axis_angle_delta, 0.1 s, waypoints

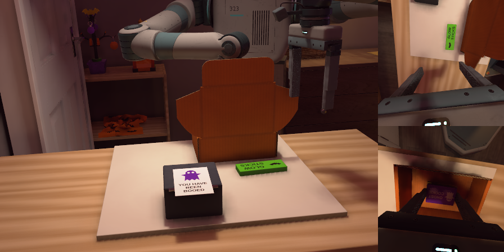R 584 35 55, 0 -1 -100, -41 91 -1, 87. L 683 241 210, 2 1 -100, -78 -63 -2, 112. Base. Camera 1596 251 470, -89 -31 -35, -31 95 -4

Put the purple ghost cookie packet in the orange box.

right position: -0.1 0.0 -1.1; rotation: 0.32 0.28 -0.91 0.6; gripper: 8.4
left position: 2.3 -5.6 -8.3; rotation: -0.04 0.06 -1.00 7.2
base: 0.0 0.1 0.0
